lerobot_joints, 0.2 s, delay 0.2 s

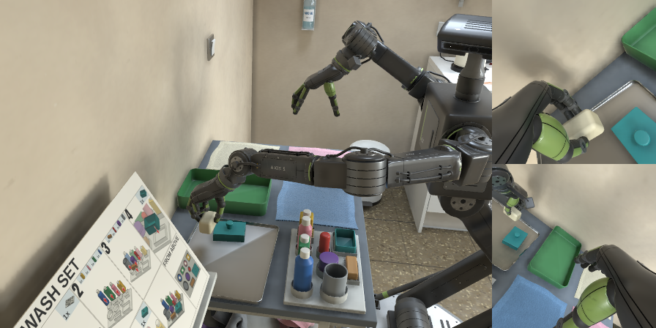R joints 122 14 -83 101 -94 96 -94, 426 27 342, 0 0 -100, 100 0 0, 96, tips 15 -12 123, 21 106 124, 4 106 125, -13 107 122, -28 104 102. L joints 96 35 -109 60 86 -44 26, 694 270 106, 2 0 -100, -100 8 -2, 31, tips 15 -22 124, 23 -68 125, 7 -68 126, -10 -43 56, -22 -41 51. Torso joints 369. Base. Camera 422 1255 818, 15 -87 -47, -99 -17 1
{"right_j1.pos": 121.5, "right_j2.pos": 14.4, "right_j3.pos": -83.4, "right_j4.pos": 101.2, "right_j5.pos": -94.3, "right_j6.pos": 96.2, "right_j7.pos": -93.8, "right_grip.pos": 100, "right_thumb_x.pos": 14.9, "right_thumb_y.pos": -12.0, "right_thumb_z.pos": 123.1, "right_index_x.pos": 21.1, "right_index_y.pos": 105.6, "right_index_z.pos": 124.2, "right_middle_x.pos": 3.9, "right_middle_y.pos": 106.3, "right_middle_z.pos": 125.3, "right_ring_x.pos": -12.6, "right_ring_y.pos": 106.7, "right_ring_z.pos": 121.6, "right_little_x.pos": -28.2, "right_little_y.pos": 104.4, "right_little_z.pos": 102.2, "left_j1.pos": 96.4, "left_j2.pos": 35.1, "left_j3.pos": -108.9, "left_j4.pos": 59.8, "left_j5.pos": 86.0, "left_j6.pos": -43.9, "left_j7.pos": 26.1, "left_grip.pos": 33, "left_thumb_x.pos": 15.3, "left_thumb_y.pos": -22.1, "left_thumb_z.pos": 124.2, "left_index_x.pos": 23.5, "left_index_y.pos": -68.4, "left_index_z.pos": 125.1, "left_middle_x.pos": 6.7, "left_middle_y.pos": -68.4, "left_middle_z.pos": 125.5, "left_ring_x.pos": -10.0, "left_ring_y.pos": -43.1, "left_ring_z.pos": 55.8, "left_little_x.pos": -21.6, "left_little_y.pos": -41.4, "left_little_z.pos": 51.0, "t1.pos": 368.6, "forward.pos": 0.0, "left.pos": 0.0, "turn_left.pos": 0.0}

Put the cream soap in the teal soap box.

{"right_j1.pos": 121.5, "right_j2.pos": 14.4, "right_j3.pos": -83.4, "right_j4.pos": 101.2, "right_j5.pos": -94.3, "right_j6.pos": 96.1, "right_j7.pos": -93.8, "right_grip.pos": 100, "right_thumb_x.pos": 14.9, "right_thumb_y.pos": -12.0, "right_thumb_z.pos": 123.1, "right_index_x.pos": 21.1, "right_index_y.pos": 105.6, "right_index_z.pos": 124.3, "right_middle_x.pos": 3.9, "right_middle_y.pos": 106.3, "right_middle_z.pos": 125.3, "right_ring_x.pos": -12.6, "right_ring_y.pos": 106.7, "right_ring_z.pos": 121.6, "right_little_x.pos": -28.2, "right_little_y.pos": 104.3, "right_little_z.pos": 102.2, "left_j1.pos": 104.5, "left_j2.pos": 43.5, "left_j3.pos": -113.5, "left_j4.pos": 82.5, "left_j5.pos": 75.7, "left_j6.pos": -48.2, "left_j7.pos": 44.7, "left_grip.pos": 17, "left_thumb_x.pos": 16.3, "left_thumb_y.pos": -35.9, "left_thumb_z.pos": 121.3, "left_index_x.pos": 22.6, "left_index_y.pos": -62.9, "left_index_z.pos": 124.1, "left_middle_x.pos": 6.2, "left_middle_y.pos": -61.1, "left_middle_z.pos": 123.3, "left_ring_x.pos": -10.3, "left_ring_y.pos": -42.7, "left_ring_z.pos": 55.8, "left_little_x.pos": -20.9, "left_little_y.pos": -40.5, "left_little_z.pos": 51.8, "t1.pos": 368.5, "forward.pos": 0.0, "left.pos": -0.2, "turn_left.pos": 0.0}
